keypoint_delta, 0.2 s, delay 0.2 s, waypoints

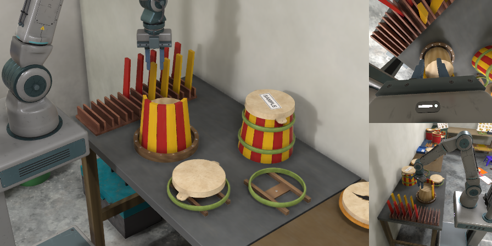R -92 837 1641, 1 100 -6, 100 0 3, 32. Camera 1071, 0 54 84, 100 -1 0

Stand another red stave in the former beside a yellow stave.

R465500557497498485493502511
